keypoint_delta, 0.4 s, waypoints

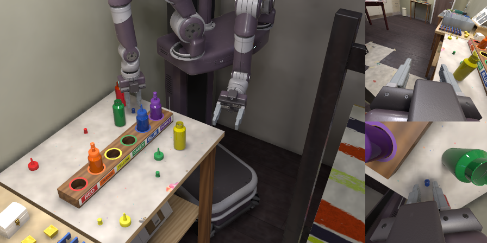R -190 952 1329, 0 100 0, -94 0 -34, 31. L 147 900 1143, -31 26 -91, -95 0 32, 68. Base. Camera 997, 0 62 79, 100 0 0

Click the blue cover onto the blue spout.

R497529501 L500500500500500500500500500 B500500500
